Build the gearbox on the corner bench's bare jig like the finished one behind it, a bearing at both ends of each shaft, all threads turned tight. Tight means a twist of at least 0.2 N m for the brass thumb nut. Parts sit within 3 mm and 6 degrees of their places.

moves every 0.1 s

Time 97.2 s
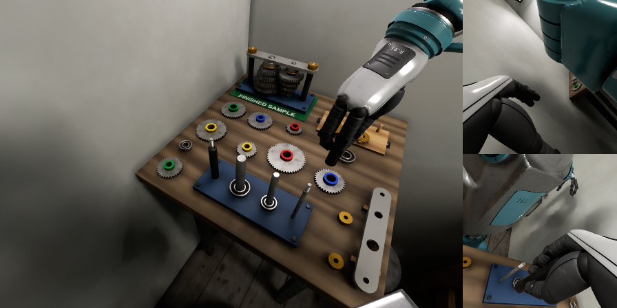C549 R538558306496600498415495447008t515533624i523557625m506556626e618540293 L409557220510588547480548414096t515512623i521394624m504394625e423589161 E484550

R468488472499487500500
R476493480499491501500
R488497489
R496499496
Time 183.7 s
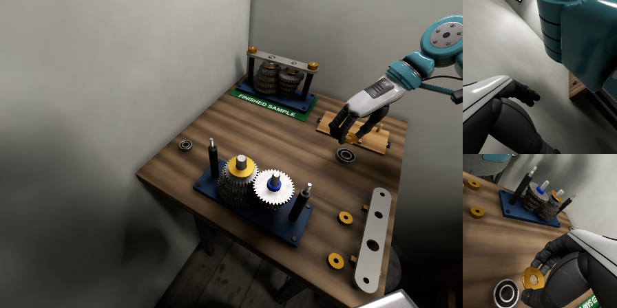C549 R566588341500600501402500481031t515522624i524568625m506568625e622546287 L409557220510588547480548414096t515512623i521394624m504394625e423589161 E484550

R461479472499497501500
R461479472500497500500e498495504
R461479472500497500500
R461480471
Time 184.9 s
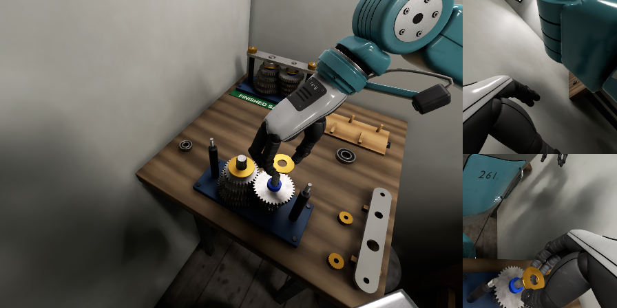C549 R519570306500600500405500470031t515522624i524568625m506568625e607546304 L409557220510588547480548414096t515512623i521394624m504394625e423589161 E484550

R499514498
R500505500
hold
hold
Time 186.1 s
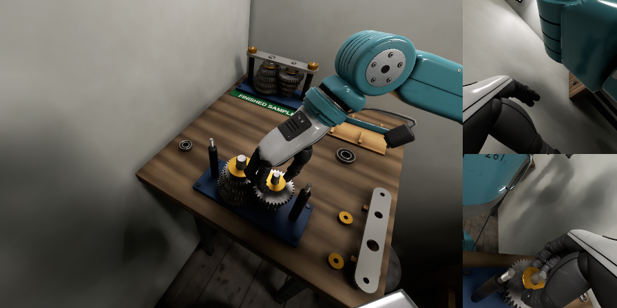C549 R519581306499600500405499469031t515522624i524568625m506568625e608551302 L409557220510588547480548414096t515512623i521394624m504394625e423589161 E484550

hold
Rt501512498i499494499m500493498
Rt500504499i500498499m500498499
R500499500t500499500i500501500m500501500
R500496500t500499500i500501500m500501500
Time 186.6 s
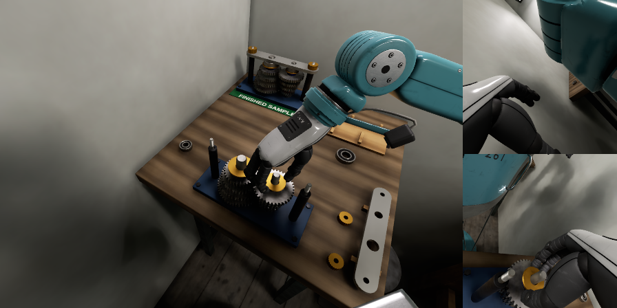C549 R519581306500600500405500469033t515520624i524569625m506569626e608551302 L409557220510588547480548414096t515512623i521394624m504394625e423589161 E484550

R500485500t500498500i500502500m500502500
R502474501t500498500i500502500m500502500
R510468507t500495500i500507500m500507500
R520471513t500490500i500512500m500512500
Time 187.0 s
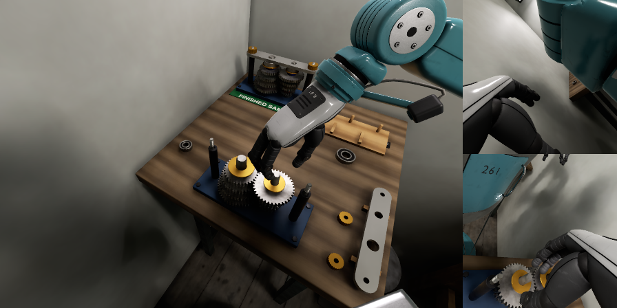C549 R520572307500600500405500469039t515518624i524572625m506572626e608548303 L409557220510588547480548414096t515512623i521394624m504394625e423589161 E484550

R531491521t500489500i499513500m500513500
R539514526t500493500
R543526528
R542528527e519497476
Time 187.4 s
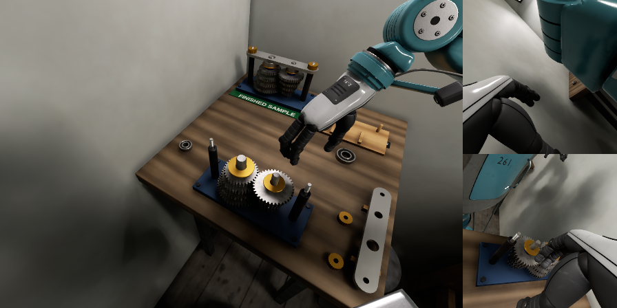C549 R538575319499600500405499469061t515508624i524585625m506585626e617546294 L409557220510588547480548415096t515512623i521394624m504394625e423589161 E484550

R541528527e515497480
R542528528e510497486
R542528528
R541527527
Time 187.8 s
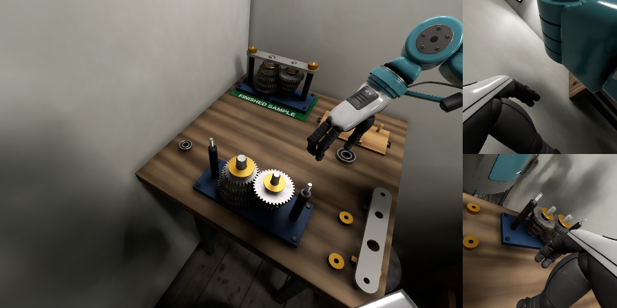C549 R556587330499600499405499469062t515508624i523585625m506585626e622545287 L409556220510588547480548414096t515512623i521394624m504394625e423589161 E484550

R541528526
R540528526
R531525521
R520520514
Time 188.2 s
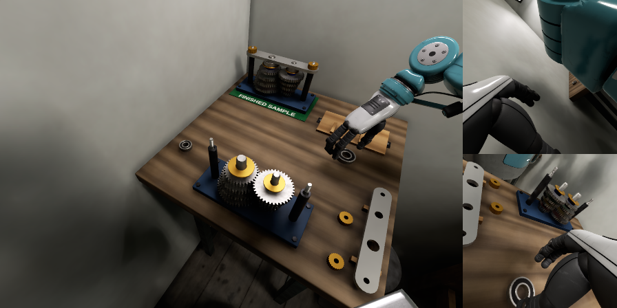C549 R570597339499600499405499469062t515508624i523585625m506585626e621548287 L409556220510588547480548414096t515512623i521394624m504394625e423589161 E484550

R510512507
hold
hold
hold
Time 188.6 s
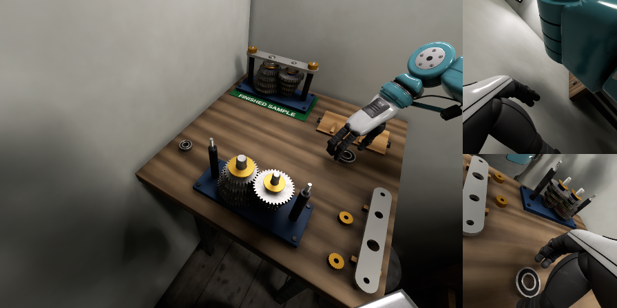C549 R572600341500600500405500469062t515508624i523585625m506585626e621549287 L409556220510588547480548414096t515512623i521394624m504394625e423589161 E484550

hold
hold
R500499501
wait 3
R499504499t500506500i500495500m500495500
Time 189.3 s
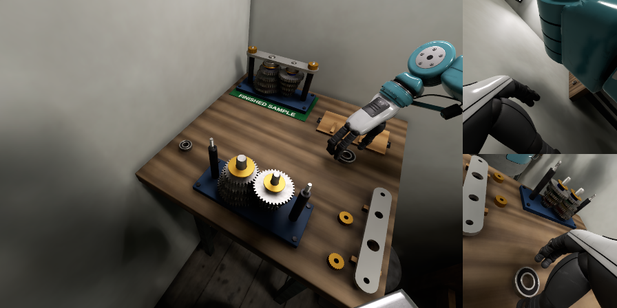C549 R572600341500600500405500469062t515508624i523585625m506585626e621549287 L409556220510588547480548414096t515512623i521394624m504394625e423589161 E484550

R499508499
R500509499t500506500i500495500m500495500
R500508499t500505500i500495500m500494499
R500505499i500495500m500494499
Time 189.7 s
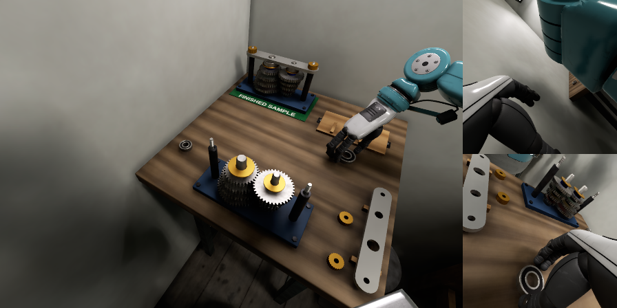C549 R572603341500600500405500469051t515514624i523580625m506580626e621549287 L409556220510588547480548414096t515512623i521394624m504394625e423589161 E484550

Rt500504500i500495500m500495500
Rt500504500i500495500m500495500
Rt500504500i500495500m500496500
Rt500499500i500495500m500499500
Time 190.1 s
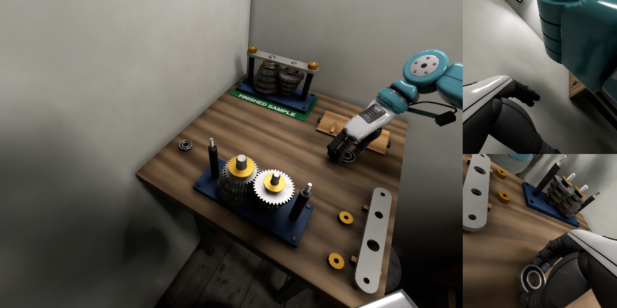C549 R572604341500600500405500469041t515517624i524573625m506573625e621549287 L409556220510588547480548414096t515512623i521394624m504394625e423589161 E484550

Rt501504500i500499500m500498500
Rt501513498i500496499m500495498
Rt502521496i499493498m500492497
Rt501520496i499492498m500491497
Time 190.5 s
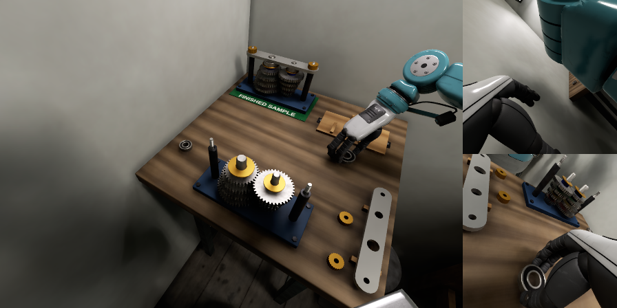C549 R572604341500600500405500469038t515519624i524572625m506573625e621549287 L409556220510588547480548414096t515512623i521394624m504394625e423589161 E484550

Rt501521495i499490498m500489497
R499498500t501520496
R495490499
R489481496
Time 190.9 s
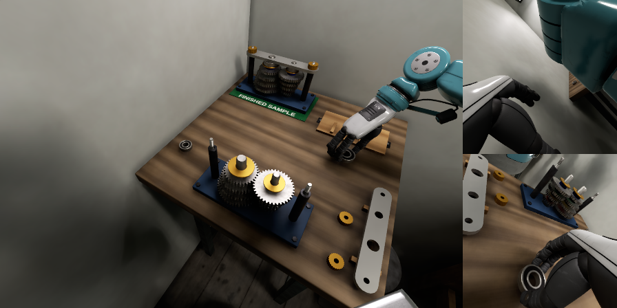C549 R571601340500600500405500469038t515519624i524572625m507572625e621549287 L409556220510588547480548414096t515512623i521394624m504394625e423589161 E484550

R478475491
R468471487
R462470486
R461470486
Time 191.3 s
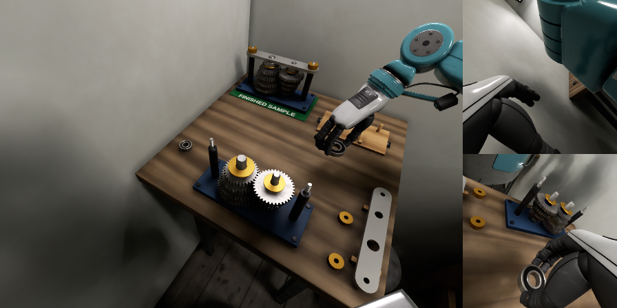C549 R557589335500600500405500469038t515519624i524572625m507572625e620548289 L409556220510588547480548414096t515512623i521394624m504394625e423589161 E484550

R460470486e491497513
R461469485
R461469485
R461470485
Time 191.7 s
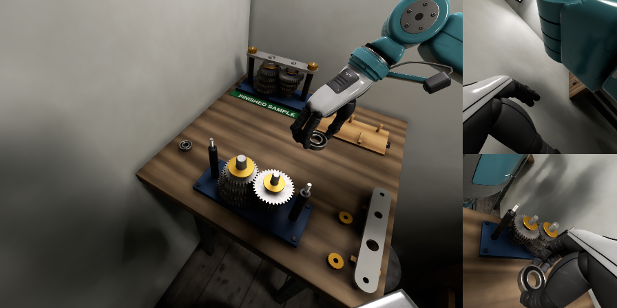C549 R542578330500600500405500469038t515519624i524572625m507572625e615547295 L409557220510588547480548414096t515512623i521394624m504394625e423589162 E484550

R460472486
R458475485500500500500
R456481483
R454489483e471497524
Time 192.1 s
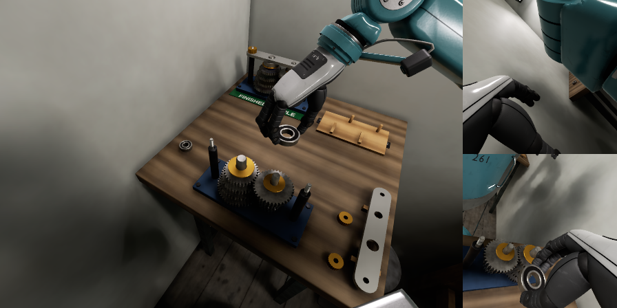C549 R522567322501600500405501469038t515519624i524572625m507572625e605547306 L409557220510588547480548414096t515512623i521394624m504394625e423589161 E484550

R454499483e470499521
R456508483e470503518
R465512487
R477512491
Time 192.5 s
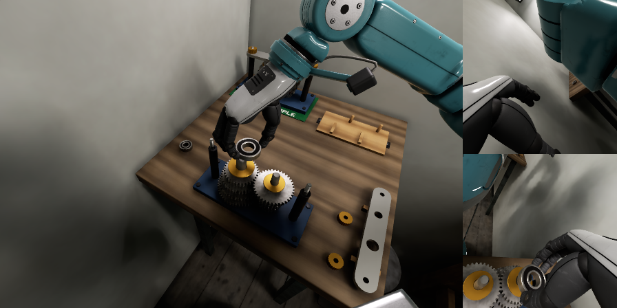C549 R506570316501600500405501469038t515519624i524572625m507572625e593548314 L409557220510588547480548414096t515512623i521394624m504394625e423589162 E484550

R489507496
hold
R500500500
hold
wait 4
